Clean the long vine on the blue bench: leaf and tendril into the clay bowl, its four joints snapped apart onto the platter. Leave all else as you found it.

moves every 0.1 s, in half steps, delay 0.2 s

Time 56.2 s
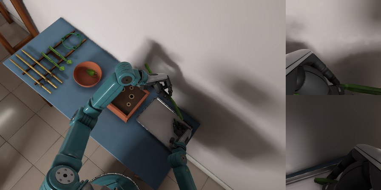C569 R583771312471558576594500535001t515533624i516555626m507545562e593740197 L555702327557563447431501428000t517462624i516444626m506455563e468721301

Rt500491500i499513499m500499504
Rt500487500i499516499
Rt500486500i499517500m500499508
Rt500492500
Rt500498500m500500506
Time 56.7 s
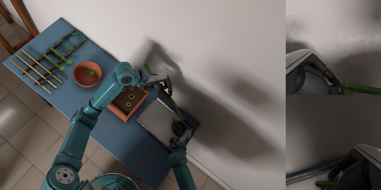C569 R583771312471558576594500535018t515523624i515568625m507544566e593740197 L555702327557563447431501428000t517462624i516444626m506455563e468721301

Ri500501500m500500504
hold
hold
R500498500
R500494500
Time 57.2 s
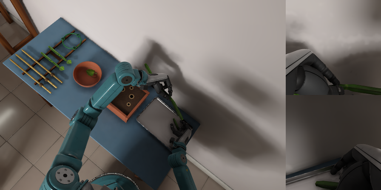C569 R583771312471558576594500535025t515519624i515575626m507543574e593740197 L555702327557563447431501428000t517462624i516444626m506455563e468721301

R500482500e512492503
R498468498
R498450496
R494432492500498500500
R491416487e528482501 L500500498
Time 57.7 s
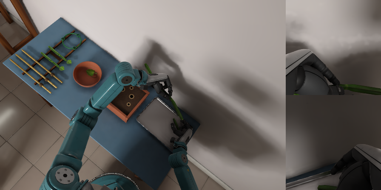C569 R583762311471558576594500535025t515519624i515575626m507543574e596739197 L555702327557563447431501428000t517462624i516444626m506455563e468721301

R485404479498496498500e530478506
R481398475e528478509
R481396475500496500500e523478513
R481396475500496500500e519476519
R479394473498496498500e517474527 L500500500502500500500
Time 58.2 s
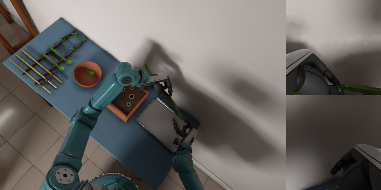C569 R579739306469558575593500538025t515519624i515575626m507543574e603734198 L555702327557563447431501428000t517462624i516444626m506455563e468721301

R477392473498496498500e514470535
R479394475500496500500e512468541
R481400475500496500500e508466542
R483412477e504466542
R487430483500496498500 Lt500488495
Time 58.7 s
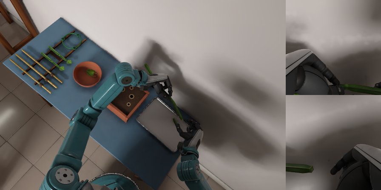C569 R573709298467559574591499541025t515519624i515575626m507543574e606726208 L555702327557563447431502428000t517462624i516444626m506455563e468722301

R491454489
R494474494
hold
hold
hold
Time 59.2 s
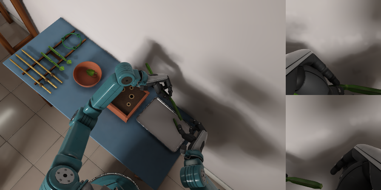C569 R572701296467559573591499542025t515519624i515575626m507543574e606721213 L555702327557563447431502428000t516462624i516444626m506455563e468721301

R493504514t500505500i500494500
R487506527500502500500e489494519
R475510547t500505500i500494500e490478534
R469514560500504500500t500504500i500493500e484474539
R467514564t500504500i500493500e472480541
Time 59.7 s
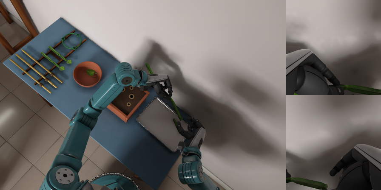C569 R569702301467559573591499542018t515523624i515570626m507543574e604719217 L555702327557563447431502428000t516462624i516444626m506455563e468722301

R469512556500504500500t500504500i500493500e468488536
R480508543t500505500i501493500
R489504527t500505500i501493500
R495500514t500505500i501493500
Rt500505500i501493500
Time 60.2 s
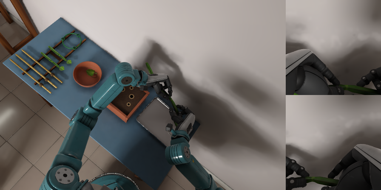C569 R562705315469560574592499539005t515530625i516558626m507543574e598716225 L555702327557563447431502428000t516462624i516444626m506455563e468721301

Rt500505500i501493499
R500500500t500501500i500496499
Rt500506498i501492497m500500499
Rt501513496i502487495m500500497
Rt502517494i503483493
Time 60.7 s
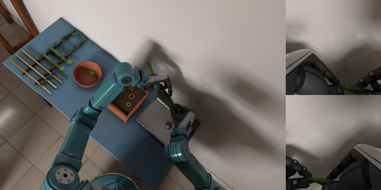C569 R562704315469559574592499539001t515533625i516553626m507543573e597715226 L555702327557563447431502428000t516462624i516444626m506455563e468721301

Rm500500497
Rt501516494m500500497
Rm500500497
Rt501515495i503483493m500500497
hold
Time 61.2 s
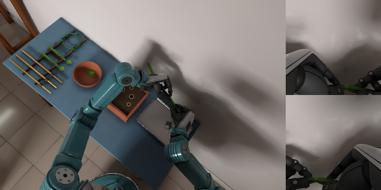C569 R562704315469559574592499539000t516535624i516553626m507543568e597715226 L555702327557563447431502428000t516462624i516444626m506455563e468721301

Rm500500497
hold
Rm500500497 Lt501494498i501506498
Lt500499500i500500501
Lt500501500i500499500
Rm500501499 Lt500502500i500499500
Lt500502500i500498499
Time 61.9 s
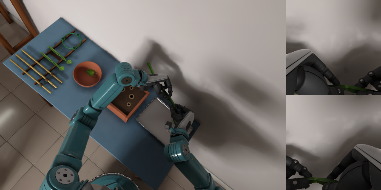C569 R562704315469559574592499539000t516535624i516553626m507543564e597715226 L555702327557563447431502428000t516463624i516442626m506455563e468721301

Lt500502500i499497500
Lt500509500i499491500m500501504
Lt500514500i499487500
Lt500511500m500501508
Lm500500505
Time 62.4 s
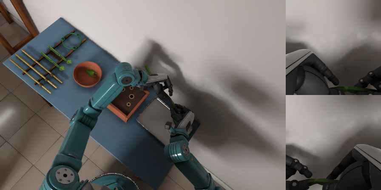C569 R562704315469559574592499539000t515535624i517552626m507544563e597715226 L555702327557563447431502428013t515473624i515434626m507456566e468721301

Lt500501500m500499504
Lm500500502
Lm500500502
Lm500500502
Lm500500502
hold
L498496502500502500500
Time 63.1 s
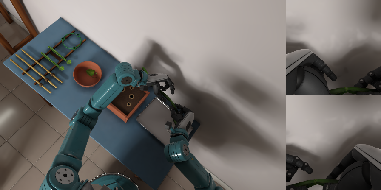C569 R562704315469559574592499539000t514535624i517552626m507544563e597715226 L555702327557563447431502428021t515478624i515428626m507456573e468721301

L496490506
Rt504516495i503484494m500501499 L489490519498508500500
L476498537498518500500
L467504552498526500500
L461510562496530498500
L461512564496532498500
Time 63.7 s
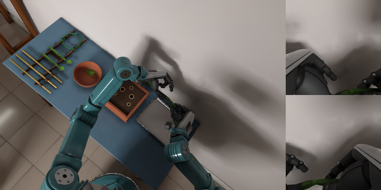C569 R562704315469559574592499539000t515535624i521552626m507545562e597715226 L551701332552563442424501434021t515478624i515428626m507456574e468716305

L461512564498532498500
L465510554498528500500
Rt504516495i498484493 L474510541498520500500
L485506523500512500500
Rt506516495 L493504510
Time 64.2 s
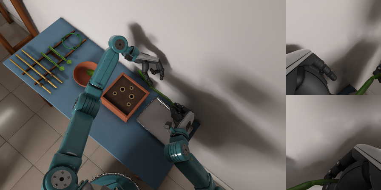C569 R562704315469560574592499539000t515535624i522552626m507545562e597715226 L541703347535560428410501457021t515478624i515428626m507456574e473698312

hold
hold
Rt507516494i498483492
hold
L500496500
